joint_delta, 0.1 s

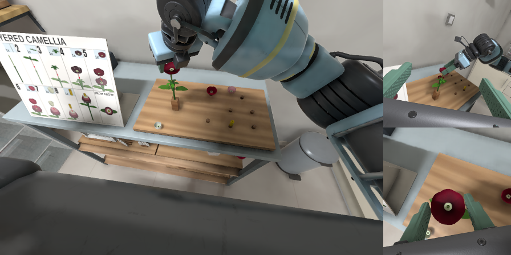R joints 119 2 -69 88 -121 87 47, 565 118 220, 47 33 -82, 56 -83 -1, 55. L joints 33 55 51 127 -60 69 -15, 396 368 367, 64 -76 -7, -76 -64 7, 110. Torso joints 321. Base. Camera 210 9 447, 53 7 -85, 13 -99 0

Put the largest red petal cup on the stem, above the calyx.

R497494496495495495502499
